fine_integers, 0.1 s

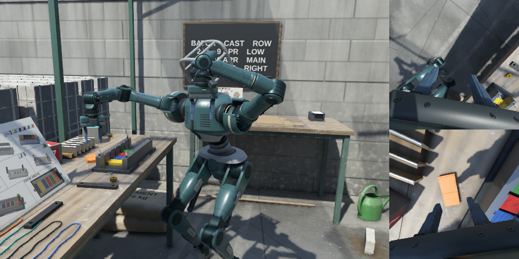R 534 -321 102, 1 1 -100, -92 38 -1, 53. L 401 267 277, 0 0 -100, 79 -62 0, 64. Base. Camera 1289 1005 475, -74 -64 -21, -66 75 2
53410,-32056,10157,-17357,26032,10,5300,40147,26741,27725,28249,13700,-92,6378,0,0,0

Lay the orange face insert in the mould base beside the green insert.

54311,-32540,8892,-16735,26645,-79,5300,40160,26696,27731,28250,13698,-98,6378,1,8,2
